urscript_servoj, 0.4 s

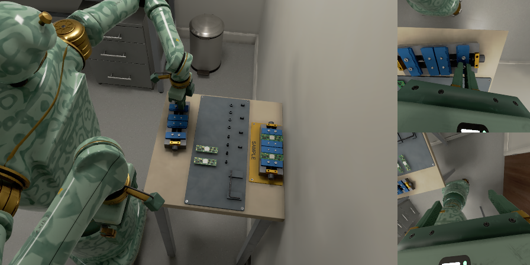R joints 136 54 -96 125 -99 120 -148, 348 -212 1155, 0 0 -100, 0 -100 0, 110. L joints 99 67 -107 128 106 -91 -102, 379 284 900, 1 0 -100, 19 98 0, 6. Torso joints 308. Base. Camera 525 -419 1804, -6 55 -83, 99 13 1
servoj([2.3685, 0.9355, -1.6683, 2.1866, -1.7214, 2.0954, -2.5872]) # right
rq_move(0) # right
servoj([1.7203, 1.1661, -1.8660, 2.2290, 1.8564, -1.5953, -1.7752]) # left
rq_move(241) # left
set_torso([0.308])
set_base([0.000, 0.000, 0.0000])

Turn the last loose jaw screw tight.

servoj([2.3685, 0.9348, -1.6685, 2.1858, -1.7215, 2.0954, -2.5874]) # right
servoj([1.7135, 1.1655, -1.8595, 2.2253, 1.8567, -1.5965, -1.8387]) # left
rq_move(255) # left
set_base([0.000, 0.000, 0.0002])
